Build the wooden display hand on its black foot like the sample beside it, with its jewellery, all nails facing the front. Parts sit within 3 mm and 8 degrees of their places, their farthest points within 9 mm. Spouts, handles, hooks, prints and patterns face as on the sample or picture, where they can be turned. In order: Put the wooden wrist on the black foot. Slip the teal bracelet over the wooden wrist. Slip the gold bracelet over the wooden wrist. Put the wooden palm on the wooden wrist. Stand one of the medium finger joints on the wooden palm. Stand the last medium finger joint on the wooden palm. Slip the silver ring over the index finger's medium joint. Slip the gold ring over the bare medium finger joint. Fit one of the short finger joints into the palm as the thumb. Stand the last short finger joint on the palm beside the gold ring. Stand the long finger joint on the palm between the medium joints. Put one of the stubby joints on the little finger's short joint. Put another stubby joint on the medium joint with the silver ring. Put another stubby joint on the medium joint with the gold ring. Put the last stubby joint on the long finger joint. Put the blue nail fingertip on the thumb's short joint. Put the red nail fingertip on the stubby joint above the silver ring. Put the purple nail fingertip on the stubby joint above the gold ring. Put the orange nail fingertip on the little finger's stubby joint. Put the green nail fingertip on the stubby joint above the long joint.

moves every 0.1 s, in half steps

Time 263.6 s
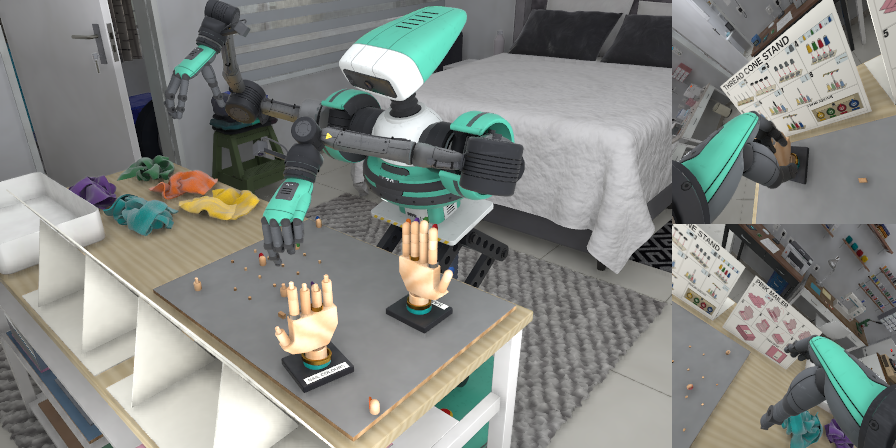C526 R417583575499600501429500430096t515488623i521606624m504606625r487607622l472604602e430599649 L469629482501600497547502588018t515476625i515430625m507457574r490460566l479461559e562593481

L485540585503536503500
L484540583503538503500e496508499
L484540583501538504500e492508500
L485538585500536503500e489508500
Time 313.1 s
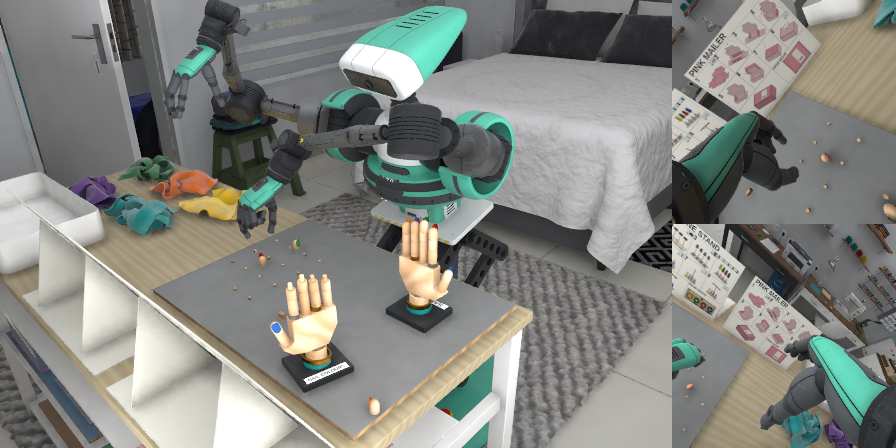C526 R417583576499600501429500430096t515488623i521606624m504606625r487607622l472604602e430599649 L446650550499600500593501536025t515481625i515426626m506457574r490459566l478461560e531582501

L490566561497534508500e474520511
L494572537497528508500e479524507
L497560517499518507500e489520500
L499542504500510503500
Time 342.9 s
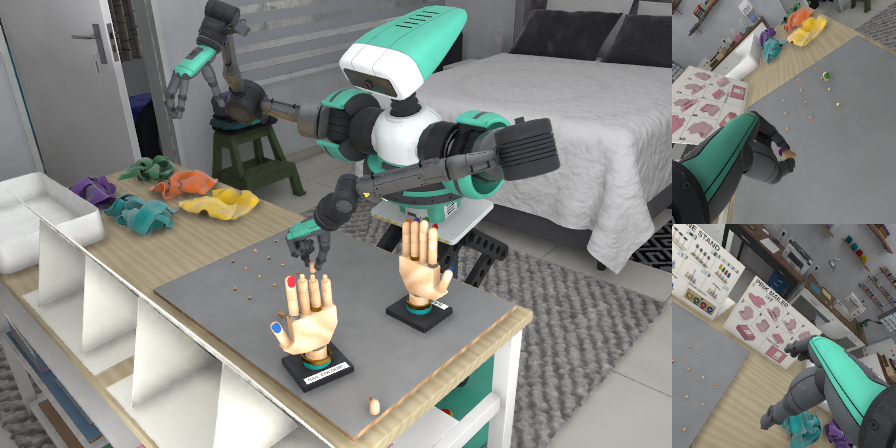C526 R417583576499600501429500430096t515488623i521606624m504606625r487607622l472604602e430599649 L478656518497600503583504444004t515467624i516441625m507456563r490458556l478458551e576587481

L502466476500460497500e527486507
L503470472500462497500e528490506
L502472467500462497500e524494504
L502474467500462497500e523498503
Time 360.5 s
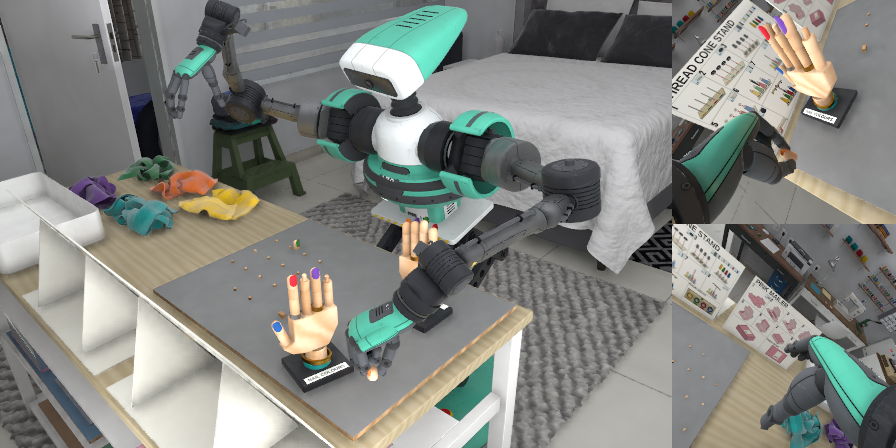C526 R417583576499600501429500430096t515488623i521606624m504606625r487607622l472604602e430599649 L506656431496600501600504500006t515469625i516443626m507455566r490458559l478459553e597605480

L494468511500460500500t501490497i501510497m500500498r500499498l500499499
L494466511500460500500t501489497i502512496l500499498
L494468511500460497500t501488496i502513495m500500498r500499498
L493470513500460497500t501486496i502514495
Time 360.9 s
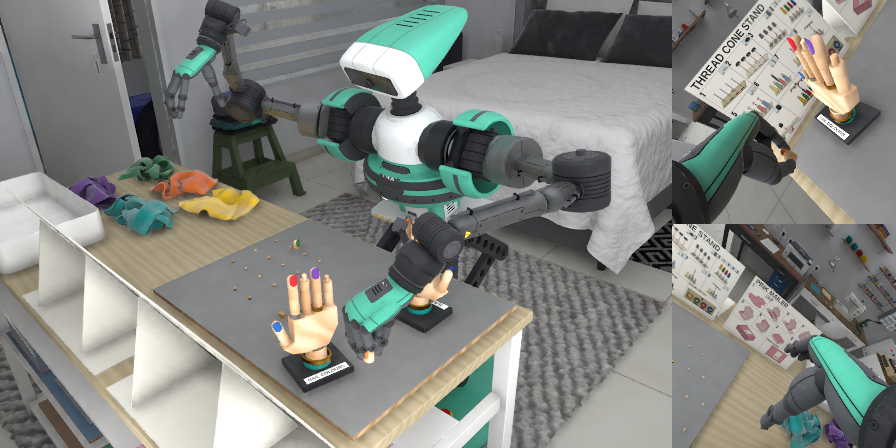C526 R417583576499600501429500430096t515488623i521606624m504606625r487607622l472604602e430599649 L504647433497600500595503532005t515469624i516443626m507455563r490457556l478458551e601602482

L491470514501460499500
L491470517500460500500i502513495
L491470517500460500500
L491472520500460500500
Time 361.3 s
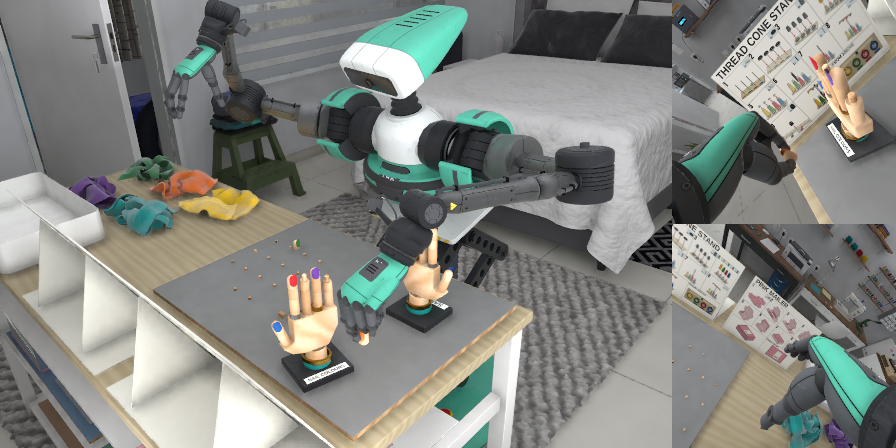C526 R417583576499600501429500430096t515488623i521606624m504606625r487607622l472604602e430599649 L503641437498600499582503557005t515469624i516443626m507455563r490457556l478458551e603600483

L491474520501460499500e487474501
L489474520501460499500e486468503
L489474520499460499500
L489474523499462499500
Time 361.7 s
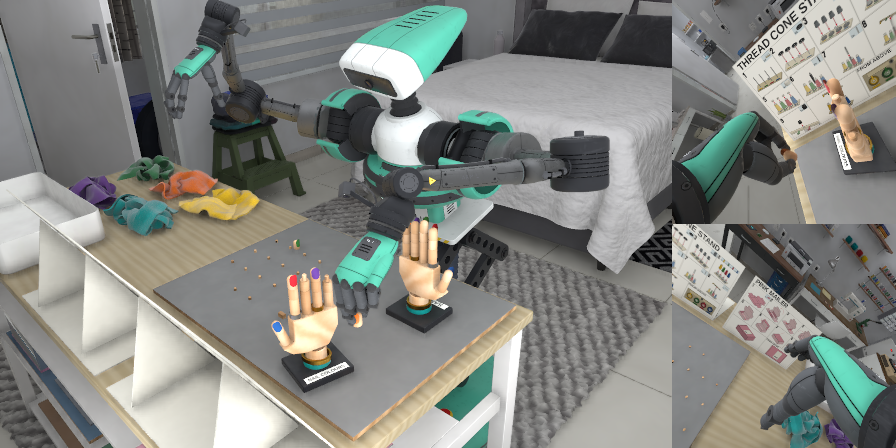C526 R417583575499600501429500430096t515488623i521606624m504606625r487607622l472604602e430599649 L501636440498600498565502576005t515469624i516443626m507455563r490457556l478458551e600595483

L489476523500462500500
L489476523500460500500
L487478524500460500500t501488497i502511496
L486480525500460497500t501492498i501507498e459460504
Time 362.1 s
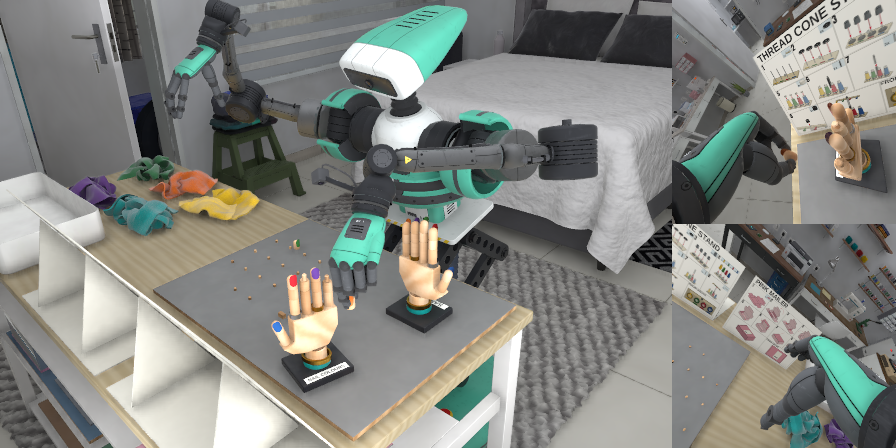C526 R417583575499600501429500430096t515488623i521606624m504606625r487607622l472604602e430599649 L498630445499600497538503593005t515469624i516443626m507455563r490457556l478458551e594589483

L486480525500460497500t501493498i501506498m500500501r500500501l501500501e455460505
L487478524500460500500m500500502l501501501e456464507
L488480525499460501500r500501502l501501502e455468508
L487480524499460499500m500500502e452466511
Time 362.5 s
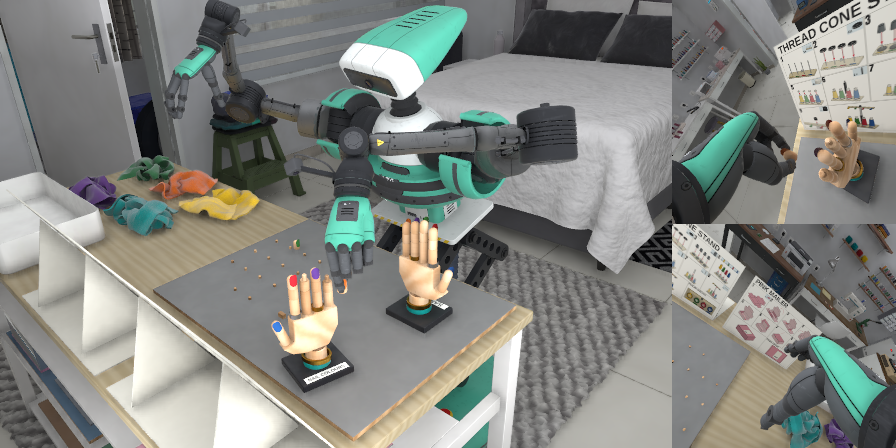C526 R417583576499600501429500430096t515488623i521606624m504606625r487607622l472604602e430599649 L496625451500600496509504599006t515469624i516442626m507455565r490458558l479459553e585582484

L486480525499460499500e449468511
L486480525500462500500e450470512
L488480525500462500500
L488482525497460500500i501508498
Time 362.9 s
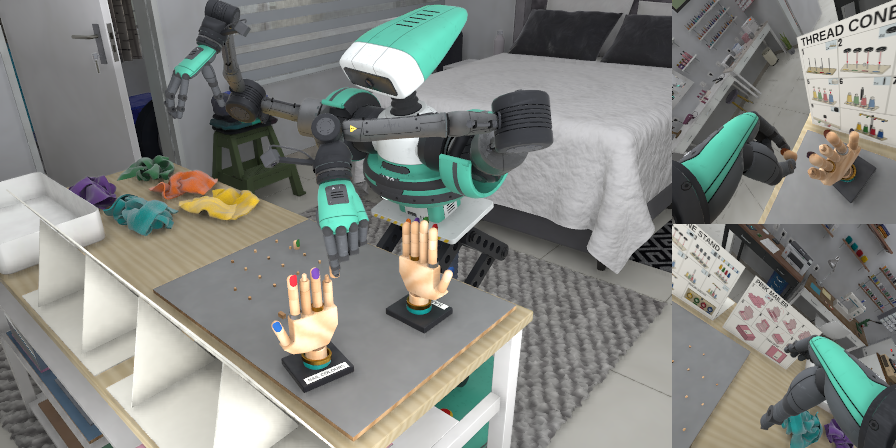C526 R417583576499600501429500430096t515488623i521606624m504606625r487607622l472604602e430599649 L493621456501600496481504598005t515469624i516442626m507455566r490458558l479459553e575576486

L487484527497460500500t501494499i501507498
L484490527500462500500
L489502523500464500500
L491514517499466501500t500493498
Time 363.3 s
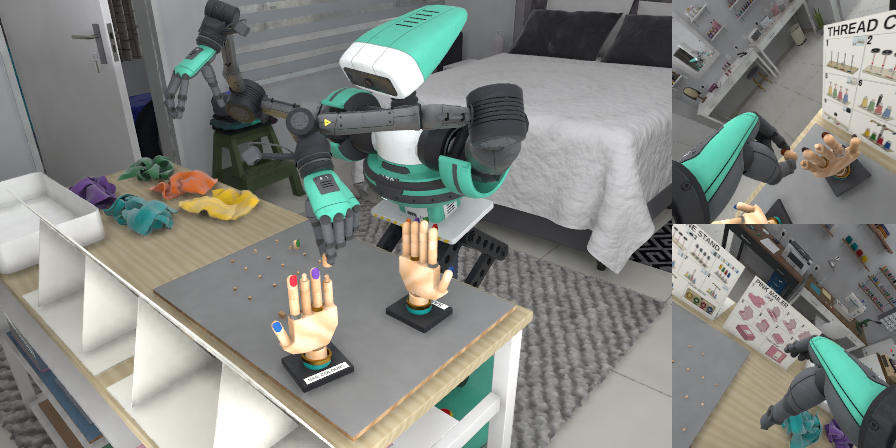C526 R417583576499600501429500430096t515488623i521606624m504606625r487607622l472604602e430599649 L491619460502600495458505591006t516470625i516443626m507455566r490458558l479459553e565574489

L496524510499476501500e472498508
L499524504500486500500
L501518499
L501510499
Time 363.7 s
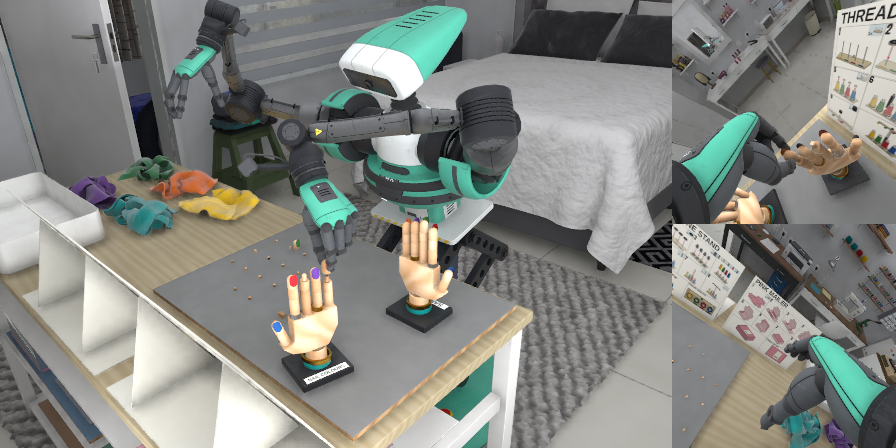C526 R417583575499600501429500430096t515488623i521606624m504606625r487607622l472604602e430599649 L490623461502600495447505585006t515469624i516443626m507455566r490458558l479459553e561574490

hold
L501504501
hold
hold
hold
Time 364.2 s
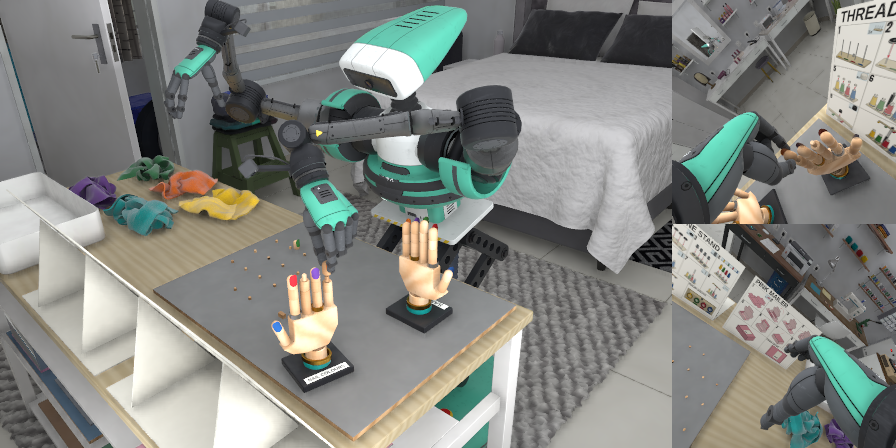C526 R417583576499600501429500430096t515488623i521606624m504606625r487607622l472604602e430599649 L490624462502600495447505585006t515469624i516443626m507455566r490458558l479459553e561575489

L500502500500506500500
L500502500500512500500
L500502500499516501500
L500502500499516501500
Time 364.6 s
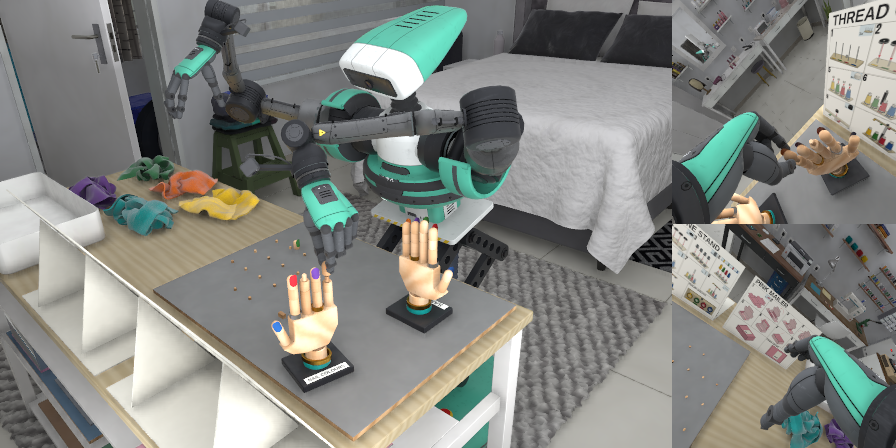C526 R417583576499600501429500430096t515488623i521606624m504606625r487607622l472604602e430599649 L490624461501600495453505588006t515469624i516443626m507455566r490458558l479459553e563575489

L500502500500516500500
L501504501500516500500
L501504501501516501500
L499504501501516501500
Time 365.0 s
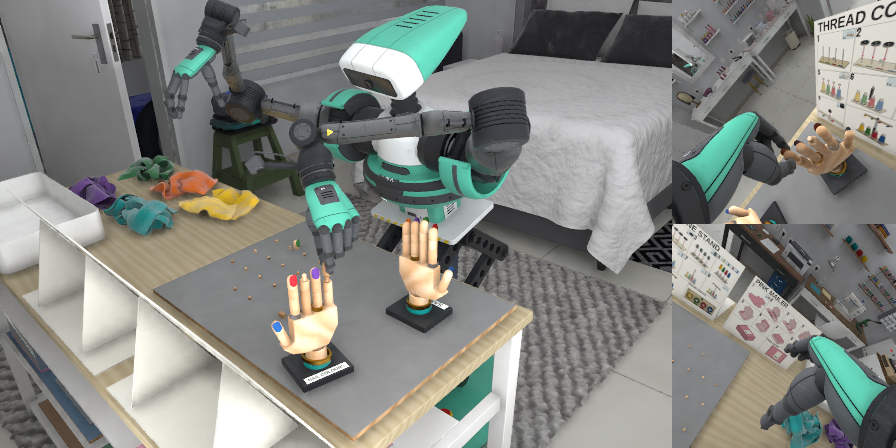C526 R417583576499600501429500430096t515488623i521606624m504606625r487607622l472604602e430599649 L490624462500600495464505593006t515469624i516443626m507455566r490458558l479459553e566575488

L500502500499514501500
L500504500499514501500
L501508501500510500500
L501510501
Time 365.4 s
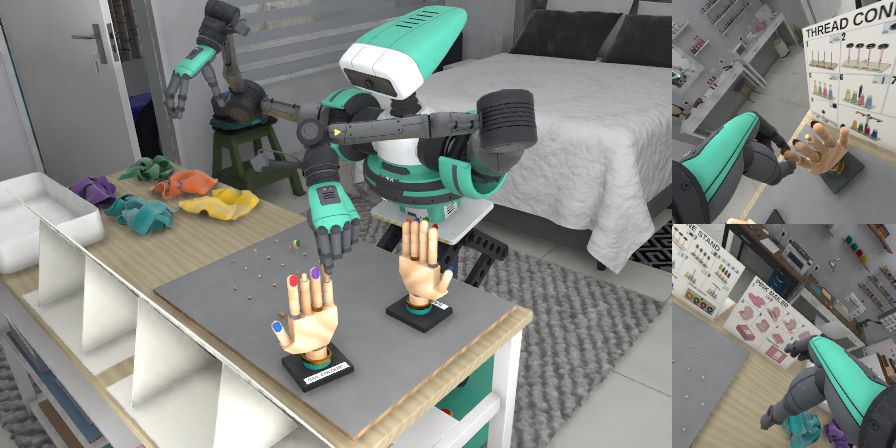C526 R417583576499600501429500430096t515488623i521606624m504606625r487607622l472604602e430599649 L490624461499600495472505596006t515469624i516443626m507455566r490458558l479459553e569576487

L500512500
L500514500
L500516500t501492498i501507498
L500502500t501491498i501509497m500500499
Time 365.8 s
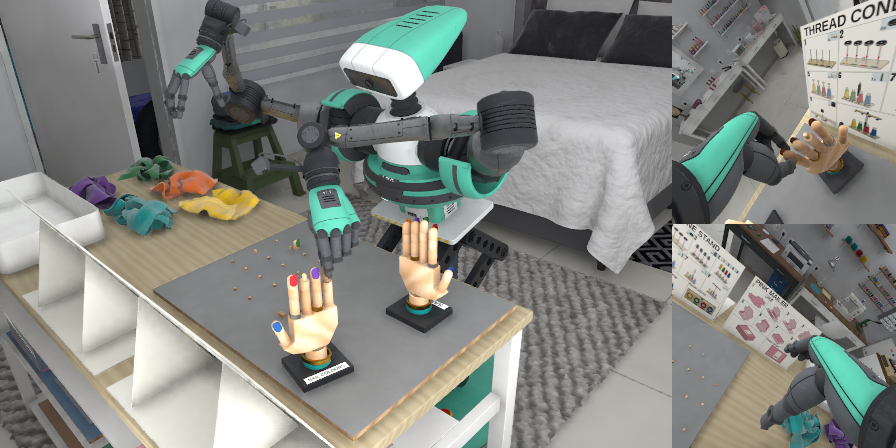C526 R417583576499600501429500430096t515488623i521606624m504606625r487607622l472604602e430599649 L490626462499600494473505596006t515469624i516443626m507455566r490458558l479459553e569576487

Lt501490498m500500498r500499499l500499499
Lr500499498
Lt501490497m500500498l500499498
hold
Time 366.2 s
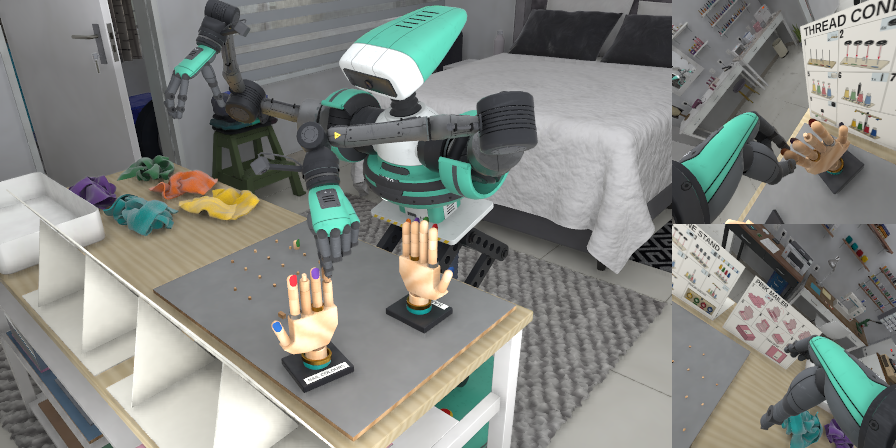C526 R417583576499600501429500430096t515488623i521606624m504606625r487607622l472604602e430599649 L490626462500600495473505596005t515469624i516443626m507455564r490457557l478458551e569576487

hold
Lt501491498
Lt501496499i501504499
Lt500501500i500499500
hold
Lt500501500i500498500
Lt500502500i500498500
Lt500504500i499496500
Lt500504500i499493500m500501505r500501502l500502504
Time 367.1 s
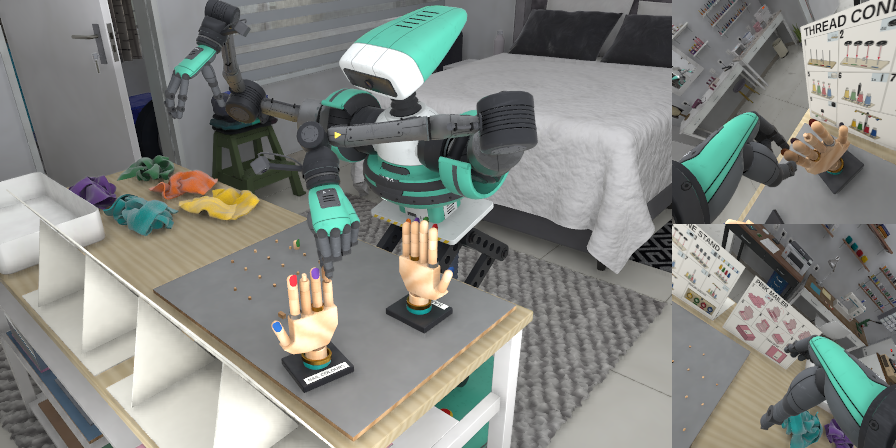C526 R417583576499600501429500430096t515488623i521606624m504606625r487607622l472604602e430599649 L490626462500600495473505596012t515473624i515438626m507455563r490457556l478458551e569576487

Lt500501500i499495499m500501504r500502506l500501503
Lt500498500m499501507r500500505l501502505
Lm499500505r500501503l500500503
Lm500500505r500500502l500500503
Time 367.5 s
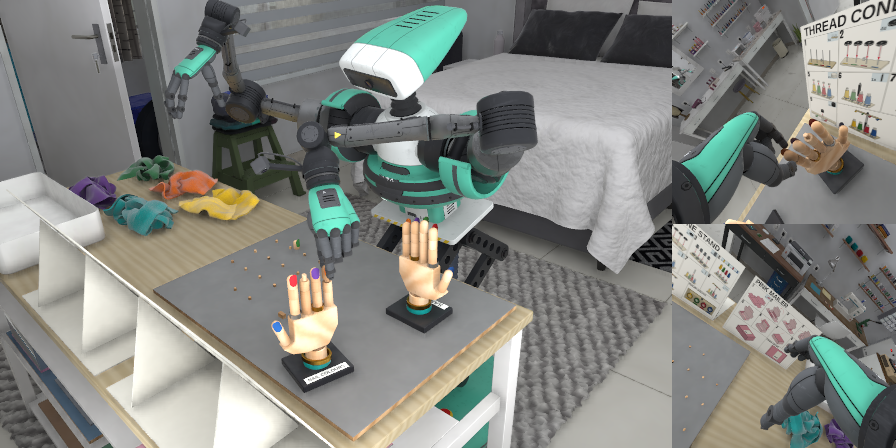C526 R417583576499600501429500430096t515488623i521606624m504606625r487607622l472604602e430599649 L490626462500600495473505596012t515472624i515434625m506457571r490459562l478460556e569576487

Lm500500502r500500502l500500502
L500496500m500500502r500500502
L499486501497500500500m500500502r500500502l500500501
L497480503l500500501
